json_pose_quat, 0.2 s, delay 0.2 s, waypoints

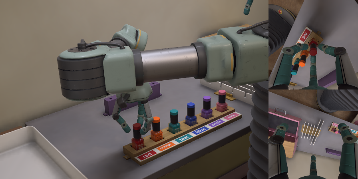R 433 -129 300, 0 0 -100, 0 100 0, 142, tips 0 -82 147, 71 41 147, -71 41 147. L 342 394 85, 0 -1 -100, 23 97 -1, 34, tips 0 25 147, 21 -12 146, -22 -12 147. Base. Camera -531 749 616, 85 -34 -41, -40 -91 -6
{"right": {"position": [0.433, -0.129, 0.300], "rotation": [0.002, -0.001, -1.000, 0.000], "gripper": 0.142, "thumb": [0.000, -0.082, 0.147], "index": [0.071, 0.041, 0.147], "middle": [-0.071, 0.041, 0.147]}, "left": {"position": [0.342, 0.394, 0.085], "rotation": [0.001, 0.114, 0.994, -0.003], "gripper": 0.034, "thumb": [0.000, 0.025, 0.147], "index": [0.021, -0.012, 0.146], "middle": [-0.022, -0.012, 0.147]}, "base": [0.000, 0.000, 0.000]}

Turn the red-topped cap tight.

{"right": {"position": [0.433, -0.130, 0.300], "rotation": [0.001, -0.001, -1.000, -0.001]}, "left": {"position": [0.343, 0.394, 0.085], "rotation": [0.001, 0.115, 0.993, -0.003], "gripper": 0.025, "thumb": [0.000, 0.020, 0.147], "index": [0.017, -0.010, 0.146], "middle": [-0.018, -0.010, 0.147]}}
